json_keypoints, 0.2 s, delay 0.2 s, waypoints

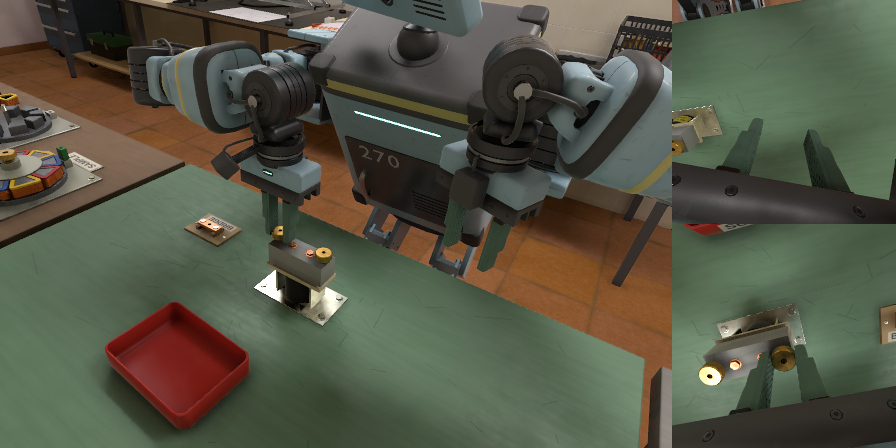R 441 -45 112, 2 1 -100, -3 -100 -1, 24. L 402 224 182, 0 0 -100, 37 93 0, 46. Base. Camera 855 302 502, -70 -42 -57, -55 83 6
{"right": {"points": [438.8, -46.6, 232.5, 442.0, -23.3, 112.7, 440.5, -67.5, 112.3]}, "left": {"points": [402.9, 224.1, 302.4, 414.5, 254.5, 182.4, 390.4, 193.5, 182.5]}, "base": [0.0, 0.0, 0.000]}

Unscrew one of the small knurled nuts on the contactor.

{"right": {"points": [438.6, -46.1, 233.6, 426.9, -33.9, 113.4, 454.2, -58.2, 113.8]}, "left": {"points": [402.6, 223.1, 302.1, 414.3, 253.5, 182.1, 390.2, 192.5, 182.2]}, "base": [0.1, -0.4, 0.001]}
